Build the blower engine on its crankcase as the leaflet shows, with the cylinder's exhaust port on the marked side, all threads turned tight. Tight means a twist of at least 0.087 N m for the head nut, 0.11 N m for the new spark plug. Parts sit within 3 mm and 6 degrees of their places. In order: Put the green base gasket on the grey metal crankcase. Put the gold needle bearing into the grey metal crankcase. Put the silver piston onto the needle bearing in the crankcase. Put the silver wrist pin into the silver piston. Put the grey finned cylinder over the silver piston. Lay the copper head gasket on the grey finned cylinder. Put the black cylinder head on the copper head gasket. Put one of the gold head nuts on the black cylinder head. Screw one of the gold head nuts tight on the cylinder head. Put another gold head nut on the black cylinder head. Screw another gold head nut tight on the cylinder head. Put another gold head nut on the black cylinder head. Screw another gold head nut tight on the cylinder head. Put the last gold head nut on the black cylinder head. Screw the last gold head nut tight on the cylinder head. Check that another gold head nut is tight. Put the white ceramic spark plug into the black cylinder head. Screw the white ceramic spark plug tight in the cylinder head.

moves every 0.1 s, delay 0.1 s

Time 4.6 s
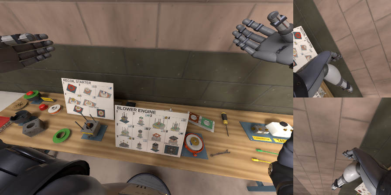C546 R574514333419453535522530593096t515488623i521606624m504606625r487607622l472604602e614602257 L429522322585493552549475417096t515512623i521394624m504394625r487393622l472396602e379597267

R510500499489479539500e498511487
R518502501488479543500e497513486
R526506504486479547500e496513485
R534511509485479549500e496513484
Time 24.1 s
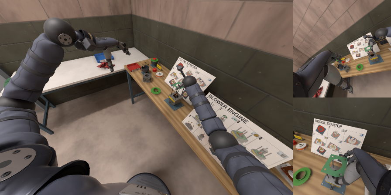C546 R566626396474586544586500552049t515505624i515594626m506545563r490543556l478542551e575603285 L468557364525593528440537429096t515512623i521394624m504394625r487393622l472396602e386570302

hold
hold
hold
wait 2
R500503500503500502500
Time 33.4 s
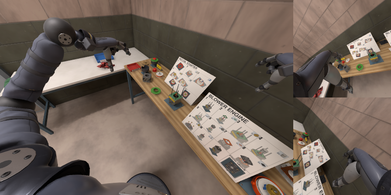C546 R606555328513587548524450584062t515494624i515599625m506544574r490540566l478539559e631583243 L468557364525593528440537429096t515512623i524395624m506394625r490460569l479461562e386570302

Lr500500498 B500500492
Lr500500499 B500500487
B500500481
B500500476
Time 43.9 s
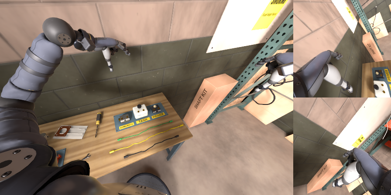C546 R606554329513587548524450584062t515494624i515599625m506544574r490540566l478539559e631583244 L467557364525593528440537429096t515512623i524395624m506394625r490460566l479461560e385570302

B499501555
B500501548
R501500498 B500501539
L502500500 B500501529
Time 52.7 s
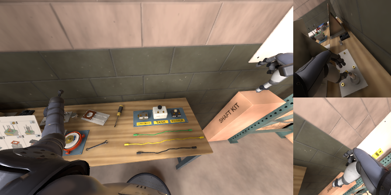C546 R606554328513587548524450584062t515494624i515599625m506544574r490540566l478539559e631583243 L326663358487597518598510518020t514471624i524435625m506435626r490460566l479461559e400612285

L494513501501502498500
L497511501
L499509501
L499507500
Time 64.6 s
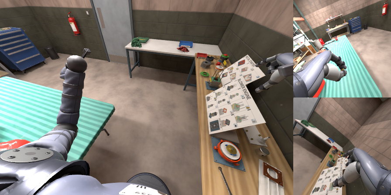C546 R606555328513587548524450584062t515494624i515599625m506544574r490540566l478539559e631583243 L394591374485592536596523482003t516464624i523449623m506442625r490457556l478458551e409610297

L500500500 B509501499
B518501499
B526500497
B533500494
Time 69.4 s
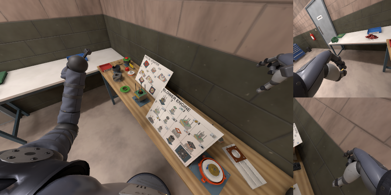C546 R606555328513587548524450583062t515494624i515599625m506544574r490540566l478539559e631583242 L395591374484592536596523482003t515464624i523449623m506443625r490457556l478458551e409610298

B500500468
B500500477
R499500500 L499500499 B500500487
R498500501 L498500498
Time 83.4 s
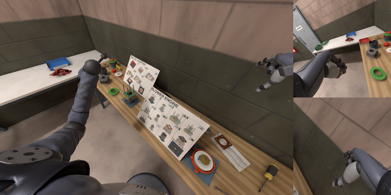C546 R606555328513587548524450584062t515494624i515599625m506544574r490540566l478539559e631583243 L411597383488592536590526464000t514458625i523450626m507448626r490459563l479460557e415613300

L500533485497513503500
L500542481496517504500
L501549478497519506500e477515446
L501553476498520507500e475510441
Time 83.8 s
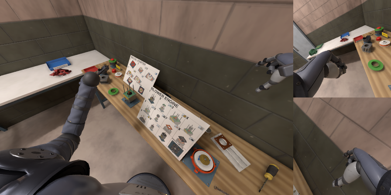C546 R606555328513587548524450584062t515494624i515599625m506544574r490540566l478539559e631583243 L411611377491594534580527446000t514458625i523450626m507448626r490459563l479460557e410619286

L502554476498520507500e477504440
L502554476498520508500e479498444
L502554476498521509500
L502554476498521508500
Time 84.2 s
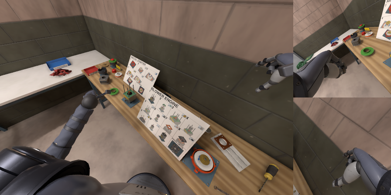C546 R606555328513587548524450584062t515494624i515599625m506544574r490540566l478539559e631583243 L412635367490594534556533424000t514458625i523450626m507448626r490459563l479460557e400622260

L502554476498520508500
L501554476497520507500e485486471
L501554477496521506500e484484480
L501554478495521506500e486485488
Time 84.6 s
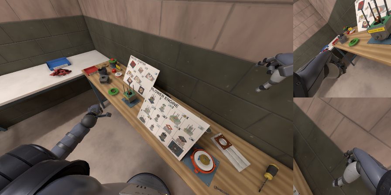C546 R606555328513587548524450583062t515494624i515599625m506544574r490540566l478539559e631583243 L413659356489594533526535410000t514458625i523450626m507448626r490459563l479460557e393617243

L502554477494521504500e486485497
L502553478493522502500
L501553478491522500500
L501552479489522497500
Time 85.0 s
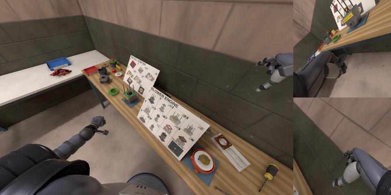C546 R606555328513587548524450583062t515494624i515599625m506544574r490540566l478539559e631583243 L414683346493596527492527404000t514458625i523450626m507448626r490459563l479460557e387610241

L501548481489520495500
L500543483489519494500
L500540484489517493500
L497536486490516492500
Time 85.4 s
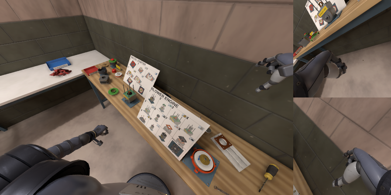C546 R606555328513587548524450584062t515494624i515599625m506544574r490540566l478539559e631583243 L416705336505599512463513408000t514458625i523450626m507448626r490459563l479460557e382604257

L498530488492514492500
L498522490493510494500
L501514492495506496500
L501506497
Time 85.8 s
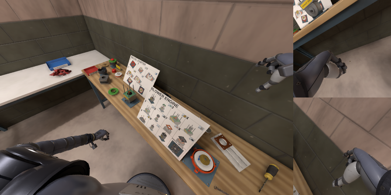C546 R606555328513587548524450584062t515494624i515599625m506544574r490540566l478539559e631583243 L415718330517599498447507416000t514458625i523450626m507448626r490459563l479460557e387605273

hold
hold
hold
hold
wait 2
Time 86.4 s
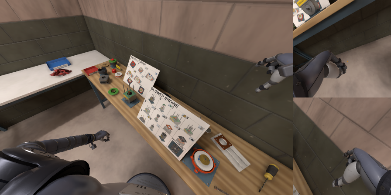C546 R606555328513587548524450584062t515494624i515599625m506544574r490540566l478539559e631583243 L415720330518598496445506417000t514458625i523450626m507448626r490459563l479460557e388607274

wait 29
L501499502
L502498505501498500500
L503496508502496500500
L505495510503495499500
L504494514504494499500
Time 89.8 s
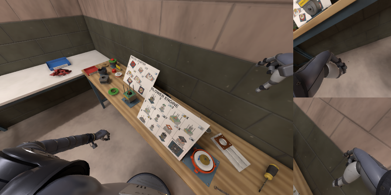C546 R606555328513587548524450584062t515494624i515599625m506544574r490540566l478539559e631583243 L416719332518598497448507415000t514458625i523450626m507448626r490459563l479460557e388607274

L504493516504493499500
L503490518505491499500
L501487521505490499500
L499486522505489499500
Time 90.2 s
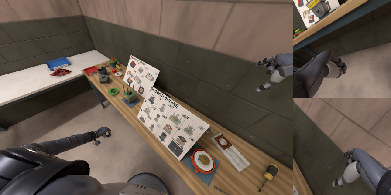C546 R606555328513587548524450584062t515494624i515599625m506544574r490540566l478539559e631583243 L417716339520598506458514411000t514458625i523450626m507448626r490459563l479460557e388608272

L496484523505488499500
L492482523505487499500
L488478523505486500500
L483476522505485500500
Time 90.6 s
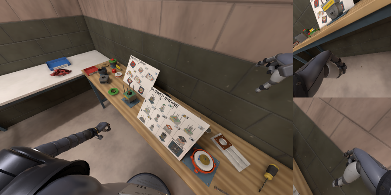C546 R606555328513587548524450584062t515494624i515599625m506544574r490540566l478539559e631583243 L416709350519597517475521406000t514458625i523450626m507448626r490459563l479460557e388609267

L478474520504484499500
L474472518504483500500
L469470516503483500500
L464468511503483500500
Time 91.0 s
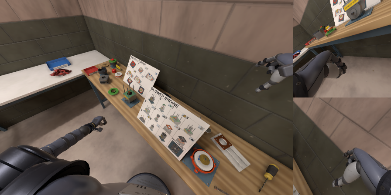C546 R606555328513587548524450584062t515494624i515599625m506544574r490540566l478539559e631583243 L406697359514595527498527404000t514458625i523450626m507448626r490459563l479460557e388611260

L459465508503484500500e499501481
L456464503502484500500e499501480
L454462498501484500500e499500480
L451461493501485501500e499499479
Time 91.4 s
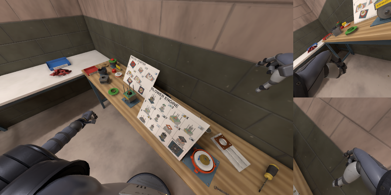C546 R606555328513587548524450584062t515494624i515599625m506544574r490540566l478539559e631583243 L388682363507594532522530407000t514458625i523450626m507448626r490459563l479460557e387611252

L450459489501485501500e500499480
L451458485500486501500e500498480
L452456480500487501500e499496480
L454456476500488501500e499495479
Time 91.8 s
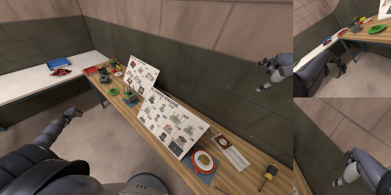C546 R606555328513587548524450584062t515494624i515599625m506544574r490540566l478539559e631583243 L366664358499594534542531415000t514458625i523450626m507448626r490459563l479460557e386609243

L456455474500489502500e499495480
L459455471500490502500e500495481
L463455470500491503500e500493481
L468456469500492503500e499492482
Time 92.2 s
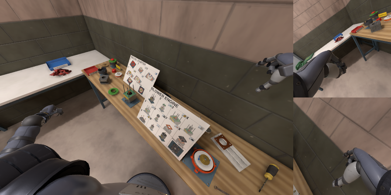C546 R606555328513587548524450584062t515494624i515599625m506544574r490540566l478539559e631583243 L346644346491594533555532423000t514458625i523450626m507448626r490460563l479460557e386607234

L472458468499493503500e499493483
L475459469499494503500e500493485
L479462471499495503500e500492486
L483465472499495503500e500493487
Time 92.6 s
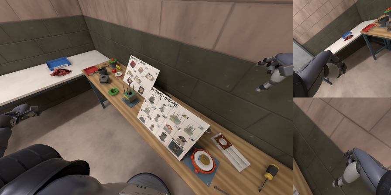C546 R606555328513587548524450584062t515494624i515599625m506544574r490540566l478539559e631583243 L333625332484594531562534429000t514458625i523450626m507448626r490460563l479460557e385603226

L486468474499496503500
L489471477499497503500
L492475480499497503500
L494480483
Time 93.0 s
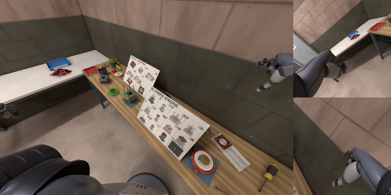C546 R606555328513587548524450584062t515494624i515599625m506544574r490540566l478539559e631583243 L327610320478593529564536432000t514458625i523450626m507448626r490460563l479460557e385600220

L496484487499499502500
L497488490499499502500
L498492494500499501500e501501499
L499497497
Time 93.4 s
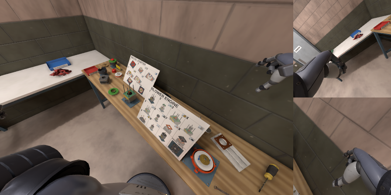C546 R606555328513587548524450584062t515494624i515599625m506544574r490540566l478539559e631583243 L325603314474593527565537433000t514458625i523450626m507448626r490460563l479460557e385597217

hold
hold
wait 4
B500500502
B500500507
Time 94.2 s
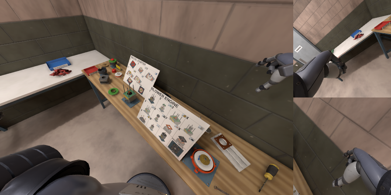C546 R606555328513587548524450584062t515494624i515599625m506544574r490540566l478539559e631583243 L324602313474593527565537434000t514458625i523450626m507448626r490460563l479460557e385598217

B500500516
B500500526
L499500499 B500500535
R498500501 B500500543
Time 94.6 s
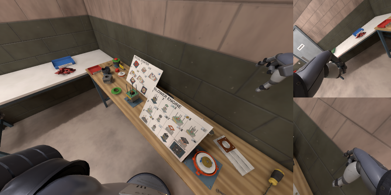C546 R606555328513587548524450583062t515494624i515599625m506544574r490540566l478539559e631583243 L324602313474593527565537434000t514458625i523450626m507448626r490460563l479460557e385598217

L499500499 B500500551
L499500499500499500500 B500500557
B500500563
L500500499 B500500568
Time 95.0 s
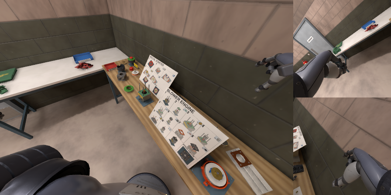C546 R606555328513587548524450584062t515494624i515599625m506544574r490540566l478539559e631583243 L324602312474593527565537434000t514458625i523450626m507448626r490460563l479460557e385598217

B500500573
R499499500 B500500576
B500500579
B500500580
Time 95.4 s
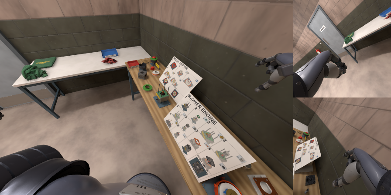C546 R606555329513587548524450584062t515495624i515599625m506544574r490540566l478539559e631583243 L324602312474593527565537434000t514458625i523450626m507448626r490460563l479460557e386598217

R500500500 L499500499 B500500581
B500500580
B500500578
B500500575
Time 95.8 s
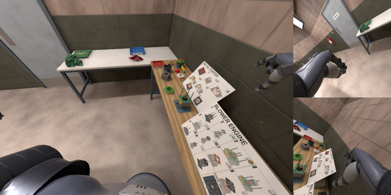C546 R605555329513587548524450584062t515495624i515599625m506544574r490540566l478539559e631583243 L324602312474593527565537434000t514458625i523450626m507448626r490460563l479460557e386598217

B500500572
L501500500 B500500567
L501500501 B500500562
R501500499 B500500555
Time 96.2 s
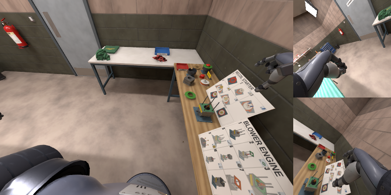C546 R605555329513587548524450584062t515494624i515599625m506544574r490540566l478539559e631583243 L324602312474593527565537434000t514458625i523450626m507448626r490459563l479460557e386598217

B500500548
B500500540
R501500499 L501499500 B500500532
L501499501 B500500523
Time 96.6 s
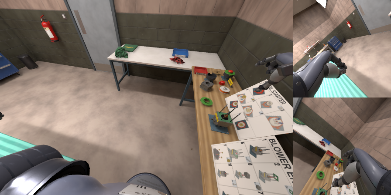C546 R606555329513587548524450584062t515494624i515599625m506544574r490540566l478539559e631583243 L324602312474593527565537434000t514458625i523450626m507448626r490460563l479460557e386598217

B500500514
R501500499 L501500501 B501500506
L501500501 B509500501
B524500499
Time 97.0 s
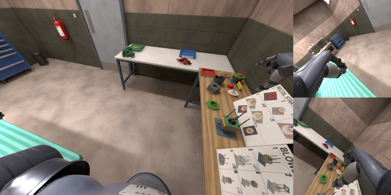C546 R606554328513587548524450584062t515494624i515599625m506544574r490540566l478539559e631583243 L324602313474593527565537434000t514458625i523450626m507448626r490460563l479460557e386598218

B538500499
B548500500
B551500500
B547500500
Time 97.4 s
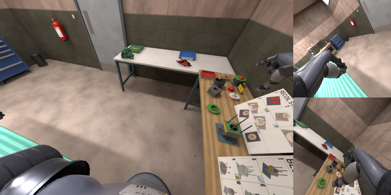C546 R606554328513587548524450583062t515494624i515599625m506544574r490540566l478539559e631583244 L324602313474593527565538434000t514458625i523450626m507448626r490460563l479460557e386598218

B536500500
B521500500
B507500498
B500500494
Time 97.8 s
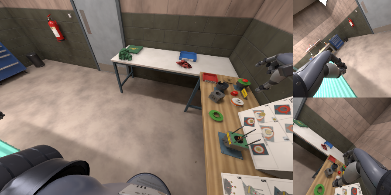C547 R606555328513587547524451584062t515495624i515599625m506544574r490540566l478540559e630583241 L324602312473593526565537434000t514458625i523450626m507448626r490460563l479460557e385598216

B498500488
R501500500 L501500500500501500500 B499500480
B500500473
L502499503 B501500467
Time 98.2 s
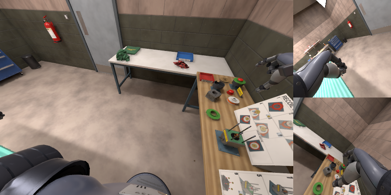C546 R606554328513587548524450583062t515494624i515599625m506544574r490540566l478540559e631583243 L325602313474593527565537434000t514458625i523450626m507448626r490460563l479460557e386598218

B500500461
R501500498 B500500455
L500500499 B500500450
B500500445
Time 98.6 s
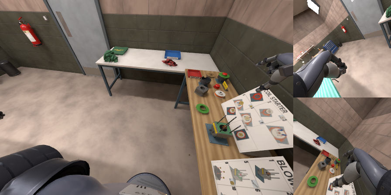C546 R606555328513587548524450584062t515494624i515599625m506544574r490540566l478540559e631583242 L325602313474593527565537434000t514458625i523450626m507448626r490460563l479460557e385598217

B500500439
B500500435
R501500499 B500500431
L500499500 B500500427
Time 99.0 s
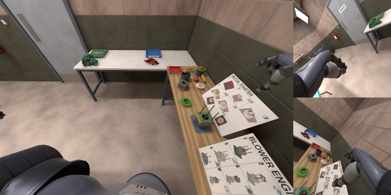C546 R606555328513587548524450584062t515495624i515599625m506544574r490540566l478540559e631583242 L325602313474593527565537434000t514458625i523450626m507448626r490459563l479460557e385598217

B500500424
L501500500 B500500422
B500500420
B500500418
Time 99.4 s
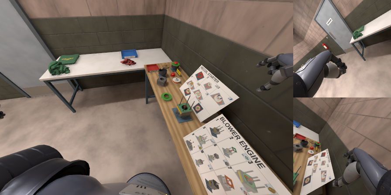C546 R606555328513587548524450584062t515494624i515599625m506544574r490540566l478540559e631583242 L325602313474593527565537434000t514458625i523450626m507448626r490460563l479460557e385598218

B500500416
B500500416
B500500417
B500500418
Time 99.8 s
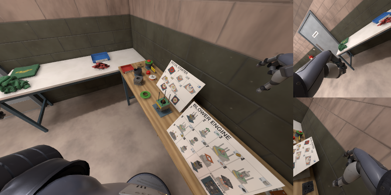C546 R606555328513587548524450584062t515494624i515599625m506544574r490540566l478540559e631583242 L325602313474593527565537434000t514458625i523450626m507448626r490460563l479460557e385598218

B500500418
B500500420
B500500423
B500500427
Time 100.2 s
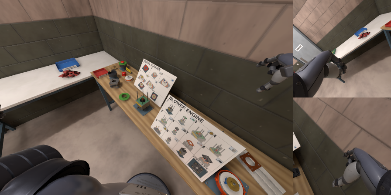C546 R606555328513587548524450584062t515494624i515599625m506544574r490540566l478540559e631583242 L325602313474593527565537434000t514458625i523450626m507448626r490460563l479460557e385598218

B500500430
B500500434
B500500438
B500500443
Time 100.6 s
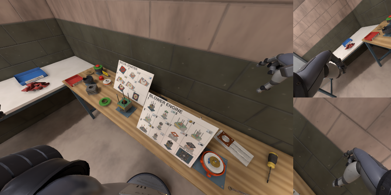C546 R606555328513587548524450584062t515494624i515599625m506544574r490540566l478540559e631583242 L325602313474593527565537434000t514458625i523450626m507448626r490460563l479460557e385598218

L499500499 B500500448
R499499500 B500500454
B500500460
R499500501 B500500466
